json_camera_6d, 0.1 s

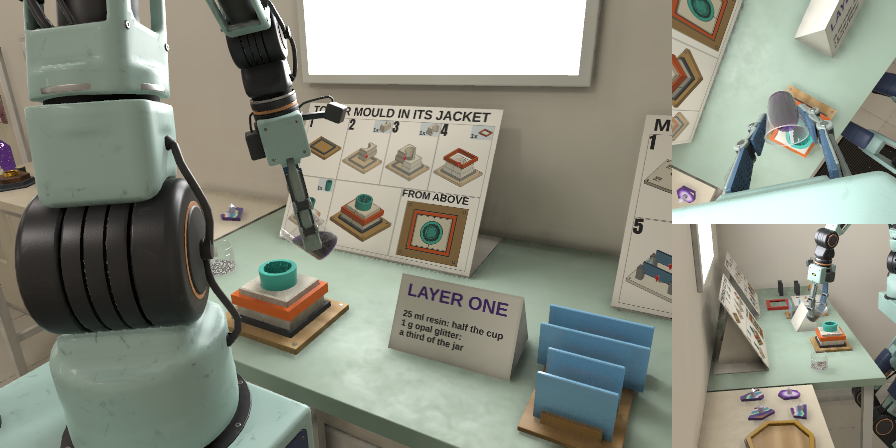R -42 8 803, 22 89 40, 17 37 -91, 56. Base. Camera 1230, -6 -93 -36
{"arm": {"position": [-0.042, 0.008, 0.803], "rotation": [0.960, -0.268, 0.076, 0.175, 0.366, -0.914], "gripper": 0.056}, "base": [0.000, 0.000, 0.000]}

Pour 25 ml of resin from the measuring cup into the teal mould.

{"arm": {"position": [-0.039, 0.023, 0.795], "rotation": [0.940, -0.330, 0.088, 0.209, 0.353, -0.912], "gripper": 0.053}, "base": [0.000, 0.000, 0.000]}
